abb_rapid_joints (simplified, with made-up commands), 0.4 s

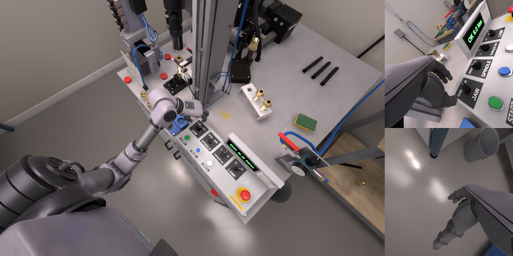R joints -29 11 63 0 -40 0, 7 -415 589, -67 -19 -72, 73 -5 -68, 96, tips 15 -12 123, 26 106 124, 5 106 125, -16 106 122, -40 102 103. L joints -1 11 124 38 -81 -33, 453 215 971, 15 -8 -98, -70 70 -17, 40, tips 13 -20 124, 23 -74 125, 5 -75 125, -11 -40 66, -27 -37 59. Torso joints 547. Base. Head 40 68. Camera 204 36 1635, 29 24 -93, 64 -77 0
T_ROB_R: MoveAbsJ [-28.7,11.4,63.2,-0.3,-40.5,0.3], v10, fine, tool0;
T_ROB_R: g_MoveTo 96.0;
T_ROB_R: Set_thumb [15.0,-12.1,123.0];
T_ROB_R: Set_index [25.9,105.5,124.4];
T_ROB_R: Set_middle [5.0,106.4,125.3];
T_ROB_R: Set_ring [-16.1,106.3,121.7];
T_ROB_R: Set_little [-39.7,102.1,103.1];
T_ROB_L: MoveAbsJ [-1.2,11.0,123.5,37.7,-81.4,-33.3], v10, fine, tool0;
T_ROB_L: g_MoveTo 39.8;
T_ROB_L: Set_thumb [12.9,-19.6,124.0];
T_ROB_L: Set_index [22.9,-74.1,125.4];
T_ROB_L: Set_middle [5.0,-74.7,125.3];
T_ROB_L: Set_ring [-11.3,-39.9,66.0];
T_ROB_L: Set_little [-27.0,-37.4,59.2];
Set_torso [547.3];
Set_base [0.0,0.0,0.0];
Set_head [39.7,68.2];

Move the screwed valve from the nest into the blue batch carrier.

T_ROB_R: MoveAbsJ [-28.7,11.4,63.2,-0.4,-40.5,0.4], v10, fine, tool0;
T_ROB_R: Set_thumb [15.0,-12.0,123.1];
T_ROB_R: Set_index [25.9,105.4,124.4];
T_ROB_R: Set_middle [5.0,106.3,125.3];
T_ROB_R: Set_ring [-16.1,106.2,121.8];
T_ROB_R: Set_little [-39.7,102.0,103.2];
T_ROB_L: MoveAbsJ [-6.0,41.7,120.1,58.0,-57.1,-24.3], v400, fine, tool0;
T_ROB_L: g_MoveTo 39.7;
T_ROB_L: Set_thumb [14.2,-19.8,124.5];
T_ROB_L: Set_index [23.3,-74.9,125.4];
T_ROB_L: Set_ring [-11.6,-40.5,65.8];
T_ROB_L: Set_little [-27.3,-37.3,59.3];
Set_base [-0.2,0.0,0.0];
Set_head [39.5,68.1];
